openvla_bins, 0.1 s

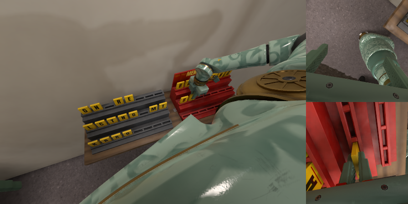R 244 -36 680, 1 56 83, 31 78 -54, 8. L -427 263 287, 0 56 83, 79 -51 34, 110. Base. Head -38 56. Camera 1455, 0 -56 -83

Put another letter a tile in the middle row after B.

128 128 129 128 128 128 0 128 128 128 128 128 128 255 128 128 128 128 128
